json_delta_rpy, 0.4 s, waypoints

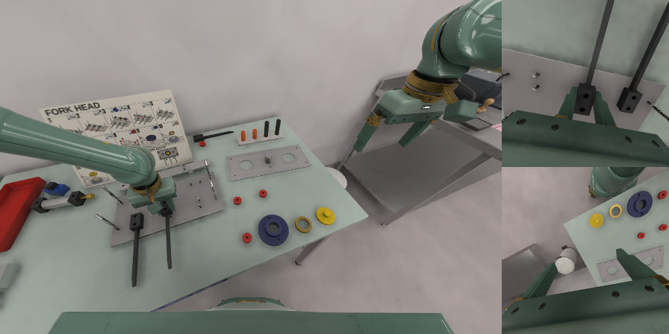R 439 -314 293, 0 0 -100, -14 99 0, 110. L 386 275 61, -3 1 -100, -36 93 2, 30. Base. Head 0 49. Camera 133 0 556, 66 0 -75, 0 -100 0

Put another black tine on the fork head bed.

{"right": {"position": {"x": -0.2, "y": -0.1, "z": 0.0}}, "left": {"position": {"x": -1.0, "y": 1.4, "z": -8.2}, "rotation": {"roll": -0.5, "pitch": -0.5, "yaw": 0.0}, "grip": 0.18}}
